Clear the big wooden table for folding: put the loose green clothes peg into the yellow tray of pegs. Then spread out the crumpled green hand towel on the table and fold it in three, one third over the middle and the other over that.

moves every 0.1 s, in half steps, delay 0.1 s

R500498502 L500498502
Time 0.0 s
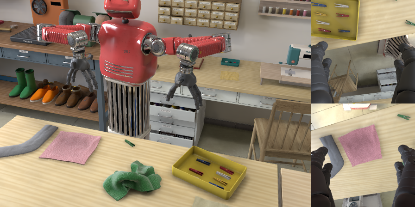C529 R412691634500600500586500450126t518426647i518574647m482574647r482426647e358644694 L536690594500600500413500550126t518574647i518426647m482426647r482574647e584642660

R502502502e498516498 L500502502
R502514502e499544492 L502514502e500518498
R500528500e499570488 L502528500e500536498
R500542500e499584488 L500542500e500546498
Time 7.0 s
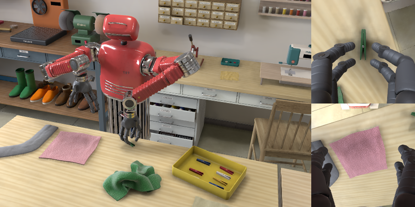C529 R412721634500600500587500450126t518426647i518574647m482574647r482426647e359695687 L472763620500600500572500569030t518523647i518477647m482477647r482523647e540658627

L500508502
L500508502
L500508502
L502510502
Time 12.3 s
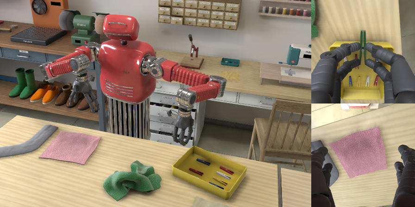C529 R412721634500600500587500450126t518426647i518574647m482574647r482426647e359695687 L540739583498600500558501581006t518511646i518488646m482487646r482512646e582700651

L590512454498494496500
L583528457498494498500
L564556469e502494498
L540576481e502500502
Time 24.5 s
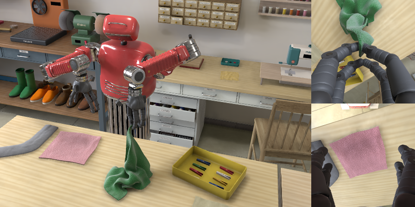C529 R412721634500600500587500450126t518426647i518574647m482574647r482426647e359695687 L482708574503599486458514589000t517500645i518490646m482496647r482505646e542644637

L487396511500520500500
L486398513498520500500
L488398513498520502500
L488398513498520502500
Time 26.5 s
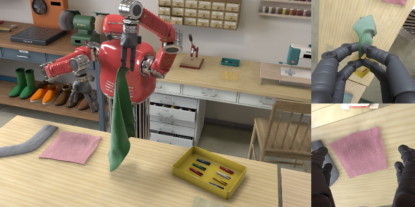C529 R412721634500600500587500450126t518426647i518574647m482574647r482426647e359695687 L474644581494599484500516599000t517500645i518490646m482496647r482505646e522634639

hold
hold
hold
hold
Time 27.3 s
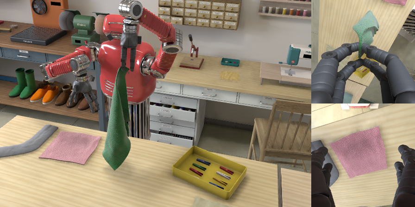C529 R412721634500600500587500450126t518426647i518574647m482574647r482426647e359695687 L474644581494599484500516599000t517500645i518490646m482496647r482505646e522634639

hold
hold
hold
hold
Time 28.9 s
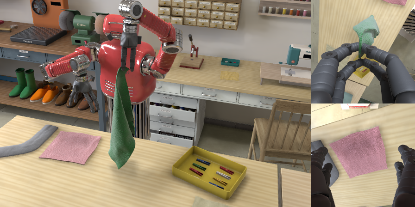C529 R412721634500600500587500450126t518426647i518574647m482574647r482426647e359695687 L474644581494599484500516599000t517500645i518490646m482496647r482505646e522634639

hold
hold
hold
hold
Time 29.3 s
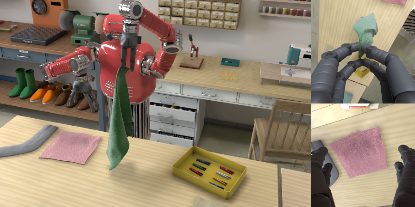C529 R412721634500600500587500450126t518426647i518574647m482574647r482426647e359695687 L474644581494599484500516599000t517500645i518490646m482496647r482505646e522634639

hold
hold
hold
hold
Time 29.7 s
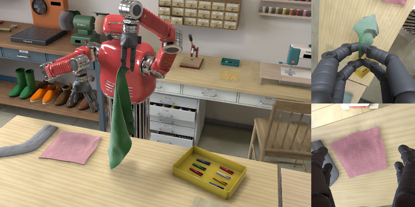C529 R412721634500600500587500450126t518426647i518574647m482574647r482426647e359695687 L474644581494599484500516599000t517500645i518490646m482496647r482505646e522634639

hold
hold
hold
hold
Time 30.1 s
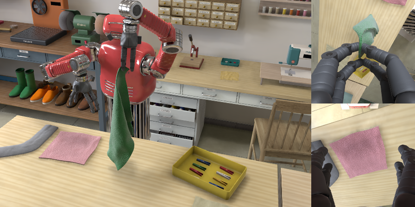C529 R412721634500600500587500450126t518426647i518574647m482574647r482426647e359695687 L474644581494599484500516599000t517500645i518490646m482496647r482505646e522634639

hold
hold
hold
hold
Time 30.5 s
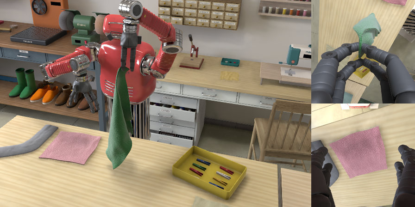C529 R412721634500600500587500450126t518426647i518574647m482574647r482426647e359695687 L474644581494599484500516599000t517500645i518490646m482496647r482505646e522634639

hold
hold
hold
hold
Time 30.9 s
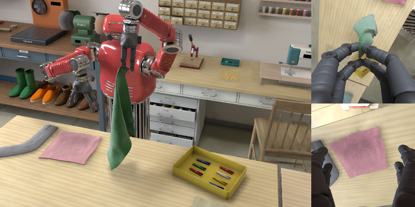C529 R412721634500600500587500450126t518426647i518574647m482574647r482426647e359695687 L474644581494599484500516599000t517500645i518490646m482496647r482505646e522634639

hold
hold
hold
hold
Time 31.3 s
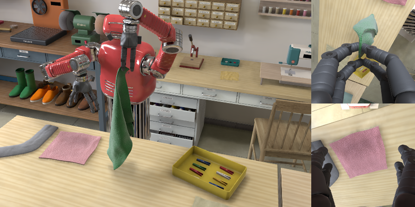C529 R412721634500600500587500450126t518426647i518574647m482574647r482426647e359695687 L474644581494599484500516599000t517500645i518490646m482496647r482505646e522634639

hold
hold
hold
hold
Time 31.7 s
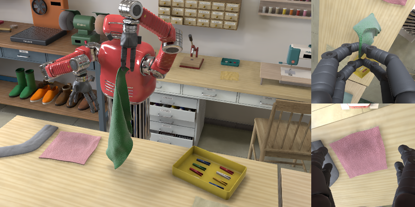C529 R412721634500600500587500450126t518426647i518574647m482574647r482426647e359695687 L474644581494599484500516599000t517500645i518490646m482496647r482505646e522634639

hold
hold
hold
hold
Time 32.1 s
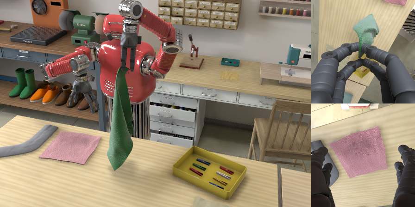C529 R412721634500600500587500450126t518426647i518574647m482574647r482426647e359695687 L474644581494599484500516599000t517500645i518490646m482496647r482505646e522634639

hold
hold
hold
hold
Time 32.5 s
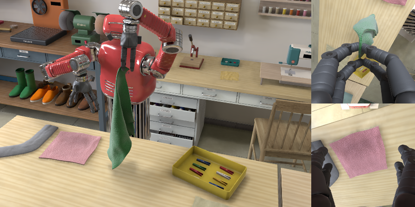C529 R412721634500600500587500450126t518426647i518574647m482574647r482426647e359695687 L474644581494599484500516599000t517500645i518490646m482496647r482505646e522634639

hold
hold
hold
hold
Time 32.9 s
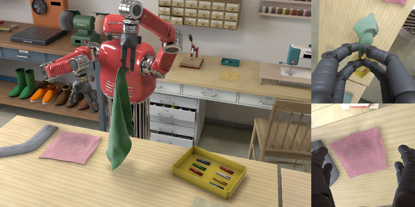C529 R412721634500600500587500450126t518426647i518574647m482574647r482426647e359695687 L474644581494599484500516599000t517500645i518490646m482496647r482505646e522634639

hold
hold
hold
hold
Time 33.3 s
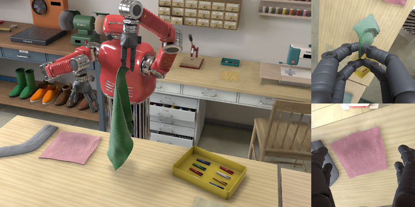C529 R412721634500600500587500450126t518426647i518574647m482574647r482426647e359695687 L474644581494599484500516599000t517500645i518490646m482496647r482505646e522634639

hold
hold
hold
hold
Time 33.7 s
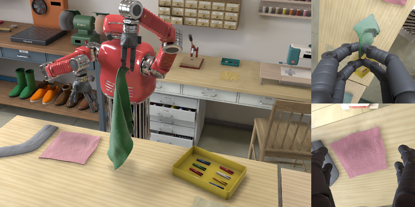C529 R412721634500600500587500450126t518426647i518574647m482574647r482426647e359695687 L474644581494599484500516599000t517500645i518490646m482496647r482505646e522634639

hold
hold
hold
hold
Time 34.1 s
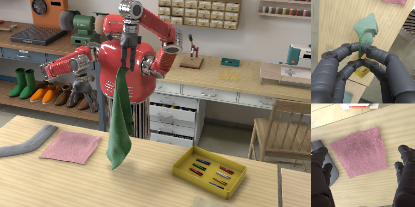C529 R412721634500600500587500450126t518426647i518574647m482574647r482426647e359695687 L474644581494599484500516599000t517500645i518490646m482496647r482505646e522634639

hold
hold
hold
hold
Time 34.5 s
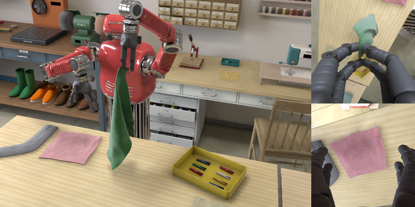C529 R412721634500600500587500450126t518426647i518574647m482574647r482426647e359695687 L474644581494599484500516599000t517500645i518490646m482496647r482505646e522634639

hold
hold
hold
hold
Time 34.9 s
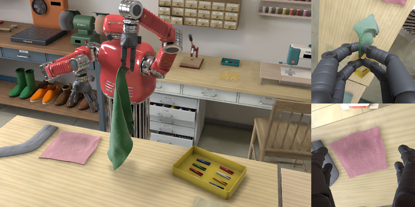C529 R412721634500600500587500450126t518426647i518574647m482574647r482426647e359695687 L474644581494599484500516599000t517500645i518490646m482496647r482505646e522634639

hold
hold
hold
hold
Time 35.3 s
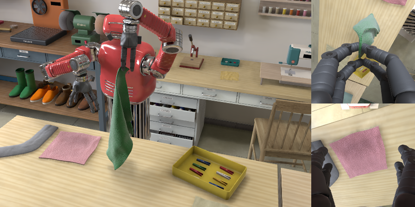C529 R412721634500600500587500450126t518426647i518574647m482574647r482426647e359695687 L474644581494599484500516599000t517500645i518490646m482496647r482505646e522634639

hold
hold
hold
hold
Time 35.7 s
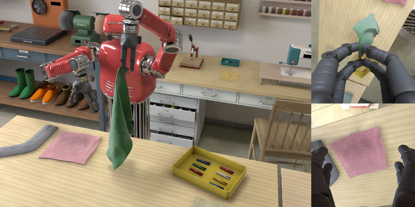C529 R412721634500600500587500450126t518426647i518574647m482574647r482426647e359695687 L474644581494599484500516599000t517500645i518490646m482496647r482505646e522634639

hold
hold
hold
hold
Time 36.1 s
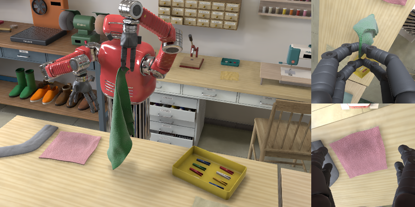C529 R412721634500600500587500450126t518426647i518574647m482574647r482426647e359695687 L474644581494599484500516599000t517500645i518490646m482496647r482505646e522634639

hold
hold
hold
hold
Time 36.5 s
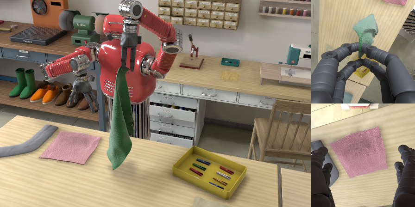C529 R412721634500600500587500450126t518426647i518574647m482574647r482426647e359695687 L474644581494599484500516599000t517500645i518490646m482496647r482505646e522634639

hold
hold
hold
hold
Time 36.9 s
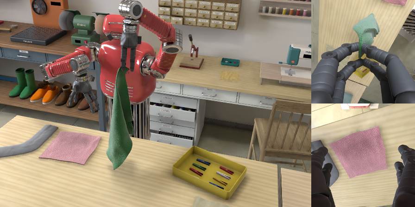C529 R412721634500600500587500450126t518426647i518574647m482574647r482426647e359695687 L474644581494599484500516599000t517500645i518490646m482496647r482505646e522634639

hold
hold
L503498508498494502500
L504498515500488504500
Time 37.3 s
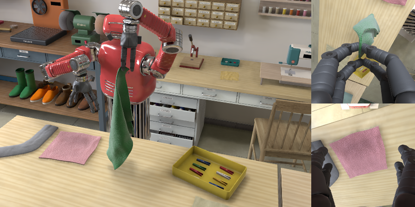C529 R412721634500600500587500450126t518426647i518574647m482574647r482426647e359695687 L474644581494599484500516599000t517500645i518490646m482496647r482505646e522634639

L509498523499480506500
L511498529501472506500
L510498533501468506500
L510498533501466508500
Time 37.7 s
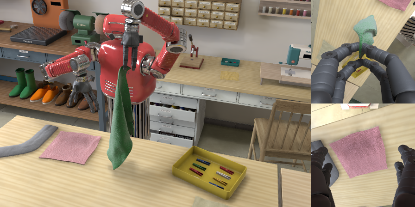C529 R412721634500600500587500450126t518426647i518574647m482574647r482426647e359695687 L475644585493598483485516598000t518500645i518490646m482496647r482505646e528633641

L510498535499466508500
L512498536501466508500
L512498536501466508500
L510498535501464508500
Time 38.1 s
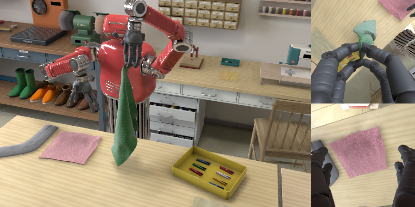C529 R412721634500600500587500450126t518426647i518574647m482574647r482426647e359695687 L477645592492598482460514591000t519500645i518490646m482496647r482505646e535633644

L510500535501466508500
L510498535501466508500
L512498536501464506500
L512498536501464506500
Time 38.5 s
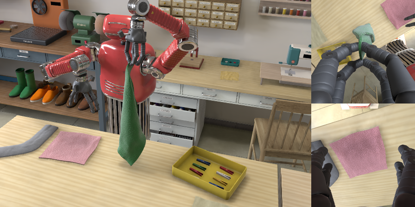C529 R412721634500600500587500450126t518426647i518574647m482574647r482426647e359695687 L479645599491598480437510577000t520500645i518490646m482496647r482505646e542633648

L510498535499466508500e525504513
L510498535499466508500
L510498535501464508500
L510498535501464508500
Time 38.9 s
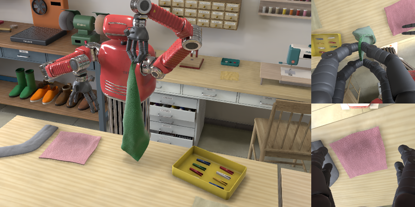C529 R412721634500600500587500450126t518426647i518574647m482574647r482426647e359695687 L482646606492597478419507558000t520500645i518490646m482496647r482505646e547633651

L512498536501464506500
L512500536501466506500
L510500535501466508500
L510498535501466508500
